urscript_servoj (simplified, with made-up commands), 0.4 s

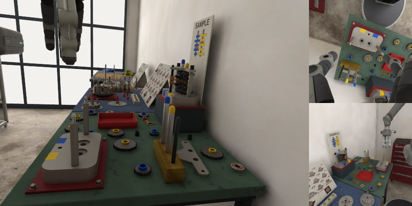R joints 96 10 56 132 -25 51 -143, 331 -258 294, 0 0 -100, -12 99 0, 119, tips 0 -72 176, 30 123 159, 0 70 178, -30 123 159. Torso joints 886. Base. Camera 357 -711 300, 37 89 -25, 93 -37 8
servoj([1.6823, 0.1711, 0.9725, 2.2958, -0.4345, 0.8843, -2.4915])
rq_move(56)
set_thumb([0.000, -0.072, 0.176])
set_index([0.030, 0.123, 0.159])
set_middle([0.000, 0.070, 0.178])
set_ring([-0.030, 0.123, 0.159])
set_torso([0.886])
set_base([0.000, 0.000, 0.0000])

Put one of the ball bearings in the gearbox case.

servoj([1.6640, 0.1714, 0.9703, 2.3063, -0.4350, 0.8718, -2.4500])
rq_move(69)
set_thumb([0.000, -0.065, 0.176])
set_index([0.030, 0.125, 0.156])
set_middle([0.000, 0.063, 0.178])
set_ring([-0.030, 0.125, 0.156])
